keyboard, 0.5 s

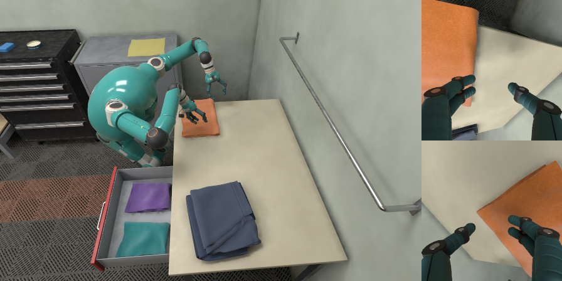R -61 902 975, 52 85 -5, -73 47 49, 56, tips 0 -37 145, 12 36 146, -12 36 146. L 45 894 1195, 34 89 -31, 93 -26 27, 56, tips 0 37 145, 12 -36 146, -12 -36 147. Base. Camera 1802, 0 74 67, 100 0 0

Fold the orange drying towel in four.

R> a26 w59 e10 j1 L> a10 r1 w22 k5 q15 j9
